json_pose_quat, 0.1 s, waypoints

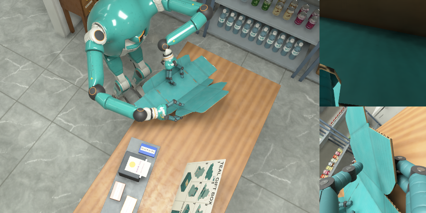R 713 -116 123, 39 89 -22, 56 -42 -71, 33, tips 0 -26 145, 12 25 147, -12 25 147. L 513 40 23, 63 0 -77, -11 99 -9, 60, tips 0 39 146, 12 -38 147, -12 -38 147. Base. Camera 1151 -694 1572, -32 31 -89, 63 78 4
{"right": {"position": [0.713, -0.116, 0.123], "rotation": [0.522, -0.769, -0.131, -0.345], "gripper": 0.033, "thumb": [0.000, -0.026, 0.145], "index": [0.012, 0.025, 0.147], "middle": [-0.012, 0.025, 0.147]}, "left": {"position": [0.513, 0.040, 0.023], "rotation": [0.336, -0.068, 0.939, -0.025], "gripper": 0.060, "thumb": [0.000, 0.039, 0.146], "index": [0.012, -0.038, 0.147], "middle": [-0.012, -0.038, 0.147]}, "base": [0.000, 0.000, 0.000]}

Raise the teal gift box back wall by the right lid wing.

{"right": {"position": [0.697, -0.114, 0.135], "rotation": [0.503, -0.752, -0.189, -0.382], "gripper": 0.031, "thumb": [0.000, -0.025, 0.146], "middle": [-0.012, 0.019, 0.146]}, "left": {"position": [0.514, 0.040, 0.014], "rotation": [0.331, -0.067, 0.941, -0.029], "gripper": 0.061, "thumb": [0.000, 0.038, 0.145], "index": [0.012, -0.038, 0.146]}}
